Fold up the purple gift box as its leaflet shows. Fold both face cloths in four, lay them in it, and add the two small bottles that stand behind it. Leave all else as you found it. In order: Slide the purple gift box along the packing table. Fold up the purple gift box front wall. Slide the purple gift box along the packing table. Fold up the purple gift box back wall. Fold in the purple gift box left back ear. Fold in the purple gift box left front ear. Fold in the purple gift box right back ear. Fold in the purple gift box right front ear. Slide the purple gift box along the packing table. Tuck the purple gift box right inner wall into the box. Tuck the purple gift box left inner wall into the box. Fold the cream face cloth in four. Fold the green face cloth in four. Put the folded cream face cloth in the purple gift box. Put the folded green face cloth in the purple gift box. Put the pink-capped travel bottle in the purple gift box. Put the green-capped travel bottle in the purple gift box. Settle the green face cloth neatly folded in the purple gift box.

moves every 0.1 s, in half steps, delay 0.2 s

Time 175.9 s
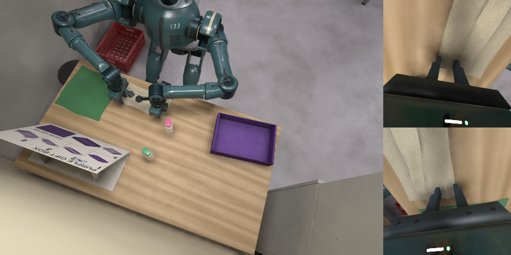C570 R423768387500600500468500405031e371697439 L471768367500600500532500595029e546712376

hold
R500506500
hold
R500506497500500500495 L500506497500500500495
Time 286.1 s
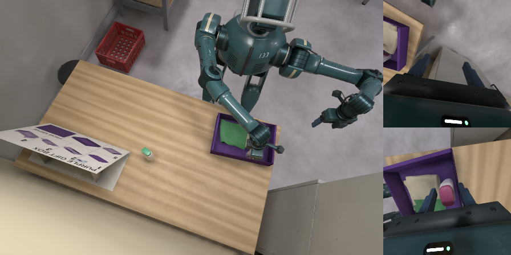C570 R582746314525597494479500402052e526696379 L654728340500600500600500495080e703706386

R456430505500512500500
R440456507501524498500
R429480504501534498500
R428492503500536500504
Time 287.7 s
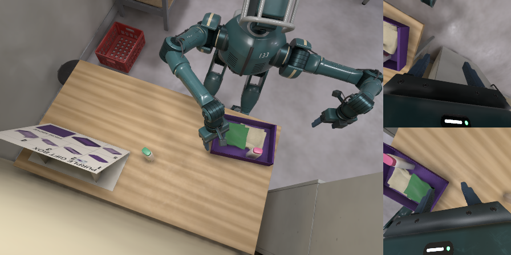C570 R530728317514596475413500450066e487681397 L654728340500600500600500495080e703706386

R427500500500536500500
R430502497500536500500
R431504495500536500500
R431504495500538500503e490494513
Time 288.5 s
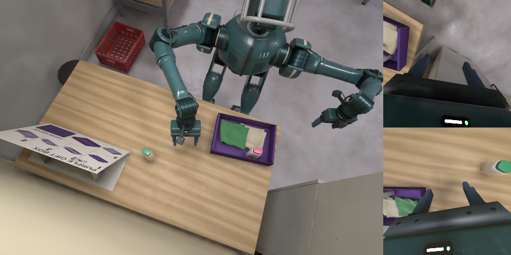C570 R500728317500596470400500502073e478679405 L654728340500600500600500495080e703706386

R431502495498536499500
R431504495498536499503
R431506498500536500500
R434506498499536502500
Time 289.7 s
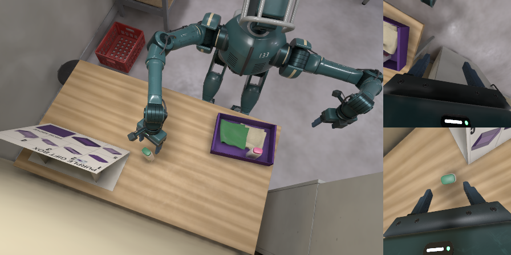C570 R464732315481595476422500562076e476683403 L654728340500600500600500495080e703706386

R500502500498500499497
R497514498498498499497
R493528492500498500497
R488544489499498502500
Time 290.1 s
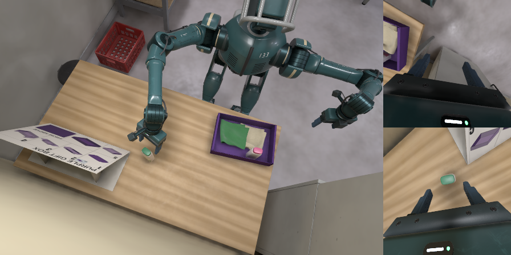C570 R464732316481595476422500562073e476683404 L654728340500600500600500495080e703706386

R488556486499496502496
R488558486
R490550487e502520487
R493536490
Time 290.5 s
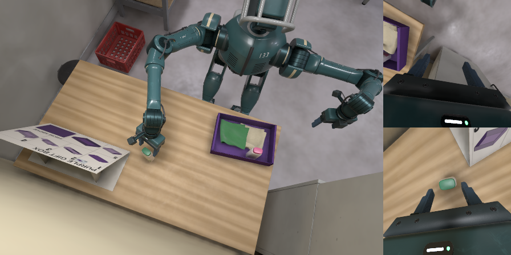C570 R462741314481595475421500561066e475688402 L654728340500600500600500495080e703706386

R495524494
R497514498
R500506500500500500497
R500500500
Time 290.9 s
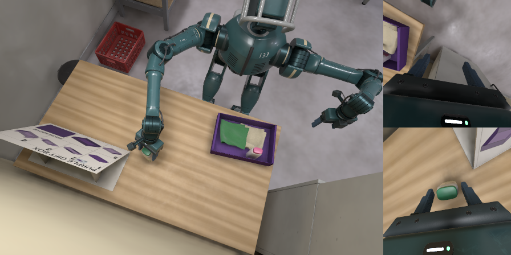C570 R460749311481595475420500560066e475691400 L654728340500600500600500495080e703706386

hold
hold
hold
R500500500500500500496
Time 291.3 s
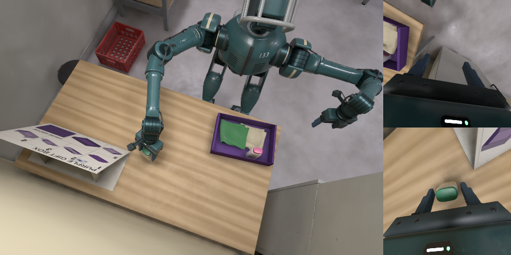C570 R460750311481595475420500560063e475692400 L654728340500600500600500495080e703706386

hold
R500500500500500500496
hold
R500500500500500500496
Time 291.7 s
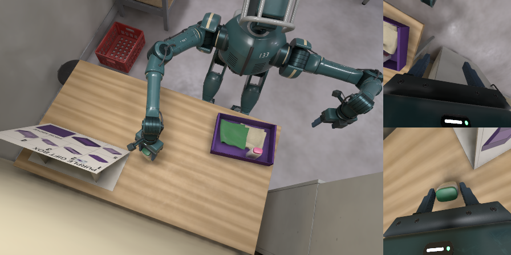C570 R460750311481595475420500560055e475692400 L654728340500600500600500495080e703706386

hold
R500498500500500500496
hold
R500500500500500500496
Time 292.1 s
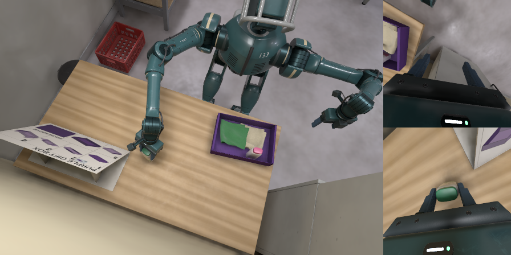C570 R460750311481595475420500560047e475692400 L654728340500600500600500495080e703706386

hold
R500500500500500500496
hold
R500500500500500500496
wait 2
R503482502
R506462505500498500500
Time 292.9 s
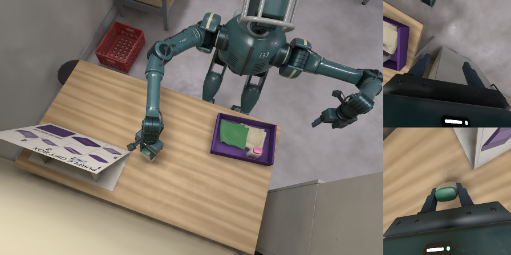C570 R460750311481595475420500560045e475692400 L654728340500600500600500495080e703706386

R512436507500496500500
R518422509500496500500
R539426512500492500500
R560444513500490500500
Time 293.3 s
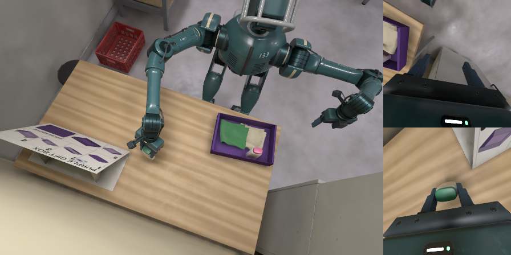C570 R462740312482595475419500559045e476687401 L654728340500600500600500495080e703706386

R577470511500488500500
R586486509500488500500
R588496509501486498500
R590496507501486498500e520478500
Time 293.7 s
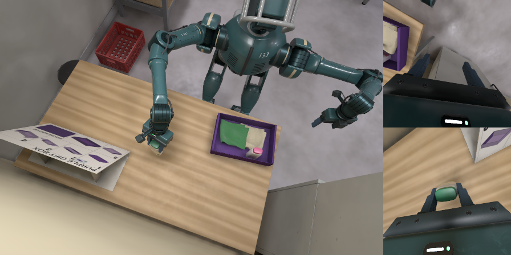C570 R473731314483595473416500554045e477682404 L654728340500600500600500495080e703706386

R591496509500486500500
R591494509500488500500
R591494509500488500500
R588496509500486500500
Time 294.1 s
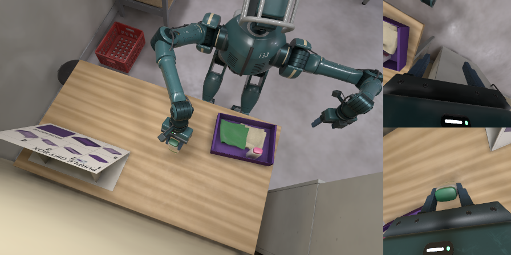C570 R492730316486595472411500545045e481677404 L654728340500600500600500495080e703706386

R590496510500486500500
R590494510501486498500
R590496507501488498500
R591496506500488500500
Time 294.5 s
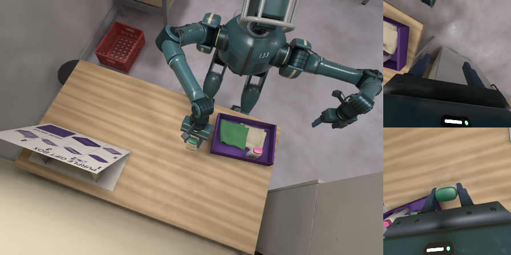C570 R511729318489595471407500536045e486674402 L654728340500600500600500495080e703706386

R590498503500488500500
R589498502500490500500e550490480
R588500499500492500500e556492479
R588500499500492500500e556496479
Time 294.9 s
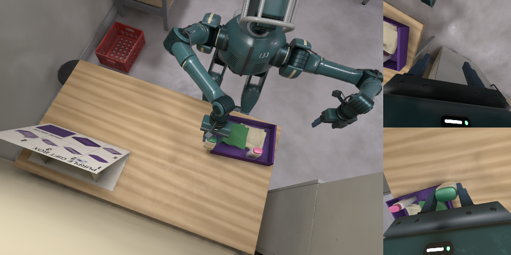C570 R530728319491595470404500528045e494672398 L654728340500600500600500495080e703706386

R581504499500494500500
R567508498500496500500
R542516497500496500500
R518522499
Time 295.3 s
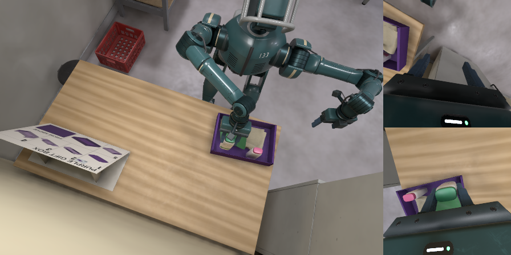C570 R549728319493595470403500522045e506671394 L654728340500600500600500495080e703706386

R504516501
hold
hold
hold
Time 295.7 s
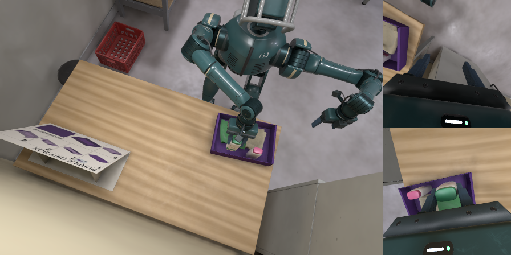C570 R554732319493595470402500521045e509673392 L654728340500600500600500495080e703706386

R500510500
R498524499
R500540497
R500548497
R501550498
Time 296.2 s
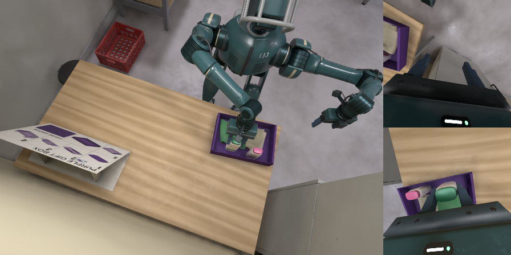C570 R554735319493595470402500521045e509674391 L654728340500600500600500495080e703706386

R500544497
R498532499500500497500
R500520500
R500510500500500500500
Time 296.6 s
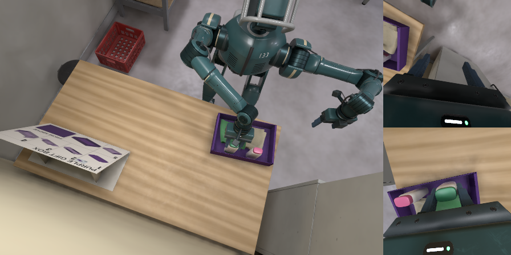C570 R554744318493595470402500521045e509677389 L654728340500600500600500495080e703706386

hold
hold
hold
hold
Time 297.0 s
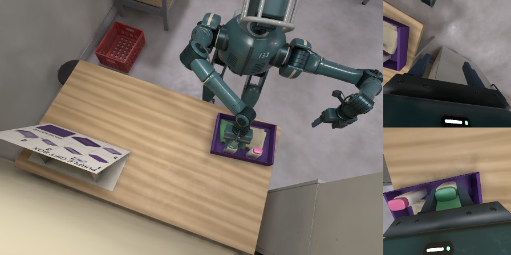C570 R554747318494595470402500521045e508678389 L654728340500600500600500495080e703706386

R500502500
R500504500
R500506500
R500506500
R500506500
R500506500
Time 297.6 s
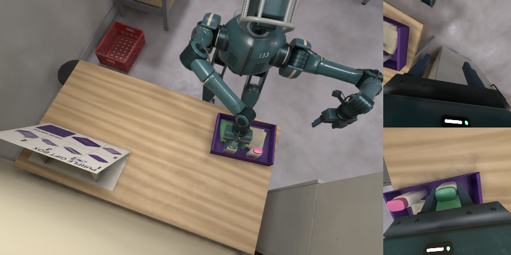C570 R554748318494595470402500521045e508679388 L654728340500600500600500495080e703706386

R500500500
hold
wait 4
R500500500500500500523
hold
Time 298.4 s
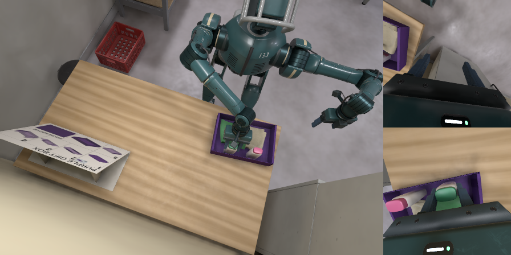C570 R554749318494595470402500521045e508679388 L654728340500600500600500495080e703706386

hold
hold
hold
hold
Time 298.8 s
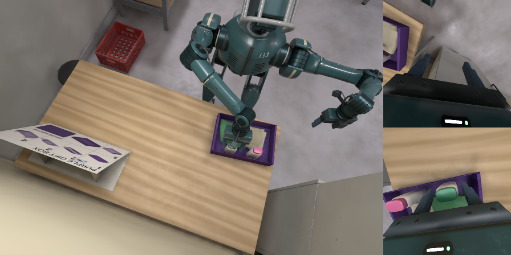C570 R554749318494595470402500521068e508679388 L654728340500600500600500495080e703706386

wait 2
R501480508
R502458514
R503430522
R502418531502500501506
R489428552506500499500
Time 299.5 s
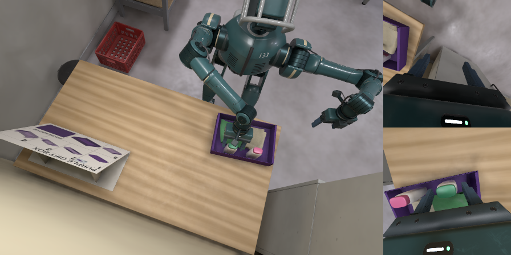C570 R555744320494595469402501521068e508677390 L654728340500600500600500495080e703706386

R471454571511500498513
R457476583515500496500
R451488588515500496506
R453494582515502496500
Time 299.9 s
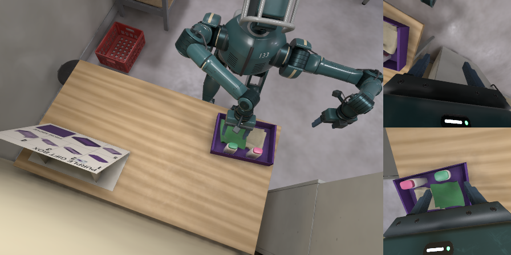C570 R552730330495596473402500521082e502669397 L654728340500600500600500495080e703706386

R460494573514502498500
R470496553511500498500e469492532
R478498539508500499500
R488500519
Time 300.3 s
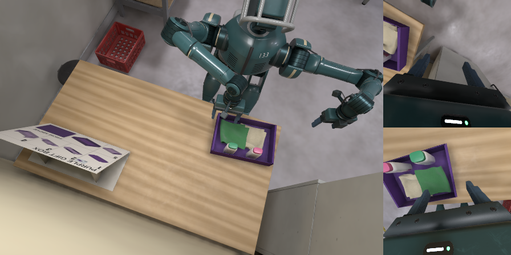C570 R543728347497598482402501521088e489667407 L654728340500600500600500495080e703706386

R497500508502500501503
R500500500502500501500
hold
hold
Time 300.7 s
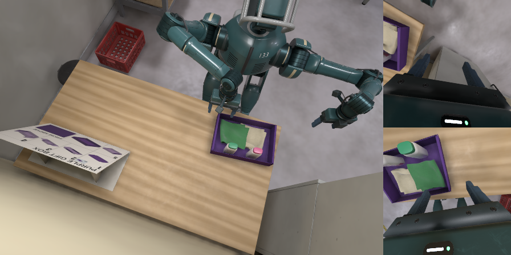C570 R540728352497599486402500521091e486666410 L654728340500600500600500495080e703706386

hold
R488500516
R475496534503500500500
R459492554504500498503
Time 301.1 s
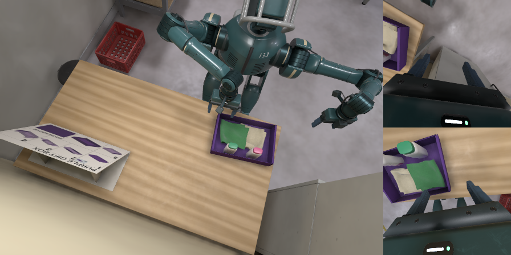C570 R540728352497599486402500521091e487666410 L654728340500600500600500495080e703706386

R451490568506500499505
R445490576506500499500
R444490578506500499500
R445492576506500499500
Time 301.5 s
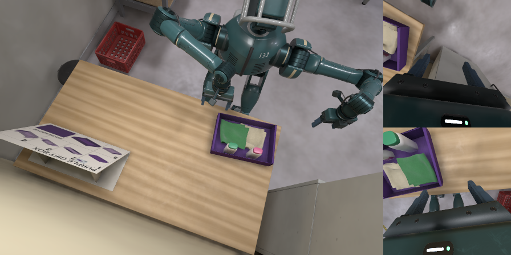C570 R532726362498599489402500521096e478666418 L654728340500600500600500495080e703706386

R445492576506500499503e453520575
R450492570506500499500
R457492560506500499500
R466494545
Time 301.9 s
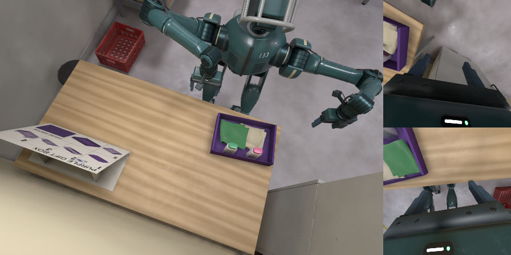C570 R520724379499600492402501521099e466670434 L654728340500600500600500495080e703706386

R477496530504500501500
R488498516
hold
hold
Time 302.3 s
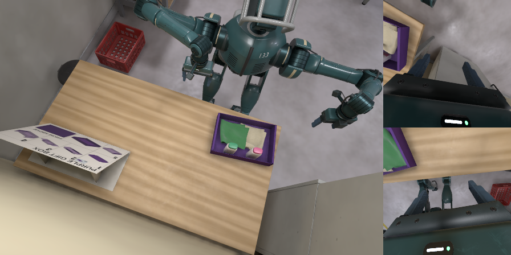C570 R513723389499600494402501522099e460675444 L654728340500600500600500495080e703706386

R500500500
L497500500500500500497
L479502502500502500497
L458502503500502500497
